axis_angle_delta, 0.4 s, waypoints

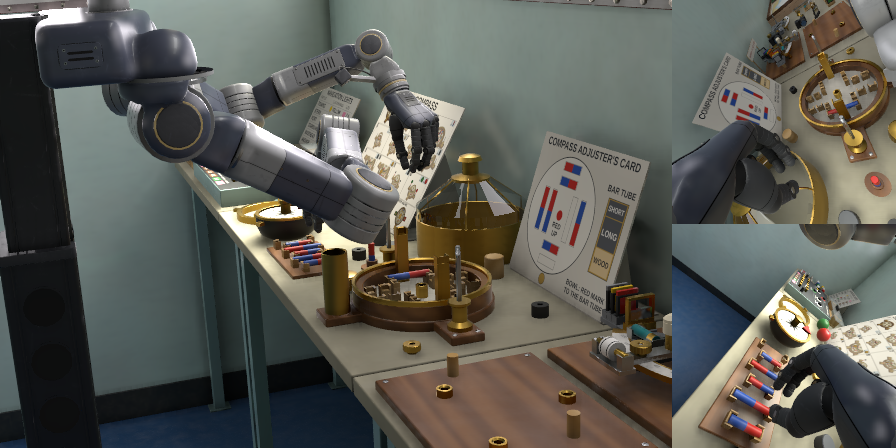R 386 225 94, 0 14 -99, 1 99 14, 16, tips 15 31 125, 24 62 125, 6 62 125, -10 40 66, -21 39 60. L 572 190 193, 0 0 -100, -34 94 0, 16, tips 15 -31 125, 24 -62 125, 6 -62 125, -10 -40 66, -22 -39 59. Base. Camera -67 -1553 588, 26 93 -26, 96 -28 -6

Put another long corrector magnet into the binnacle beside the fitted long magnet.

right position: 0.4 1.3 -4.4; rotation: 0.46 -0.01 0.89 1.7; thumb: 0.0 0.0 -0.1; index: 0.0 0.0 0.0; middle: 0.0 0.0 0.0; ring: 0.0 0.0 0.0; little: 0.0 0.0 0.0
left position: 0.0 -0.1 0.0; gripper: 1.6; thumb: 0.0 0.0 0.0; index: 0.0 0.0 0.0; middle: 0.0 0.1 0.0; ring: 0.0 0.0 -0.1; little: 0.0 0.0 0.0
base: 0.0 0.0 0.0
